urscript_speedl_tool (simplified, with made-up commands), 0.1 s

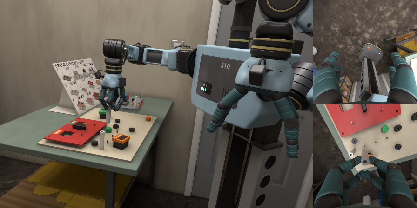R -145 269 821, 0 100 0, 51 0 86, 10, tips 19 -13 129, 19 14 130, -19 5 127, -19 -5 127. L 183 147 367, 0 100 1, -83 0 56, 112, tips 19 66 131, 19 -66 131, -19 -66 131, -19 66 131. Base. Camera 1237, 3 28 96, 100 -9 0

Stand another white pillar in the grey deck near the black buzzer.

right: speedl(in_tool([0.000, 0.000, 0.000, 0.00, 0.00, 0.00]), a=5)
right: rq_move(255)
right: set_thumb([0.000, 0.000, 0.000])
right: set_index([0.000, 0.000, 0.000])
right: set_middle([0.000, 0.000, 0.000])
right: set_ring([0.000, 0.000, 0.000])
left: speedl(in_tool([0.000, 0.000, 0.000, 0.00, 0.00, 0.00]), a=5)
left: rq_move(0)
left: set_thumb([0.000, 0.000, 0.000])
left: set_index([0.000, 0.000, 0.000])
left: set_middle([0.000, 0.000, 0.000])
left: set_ring([0.000, 0.000, 0.000])
set_base([-0.096, -0.105, 0.10])
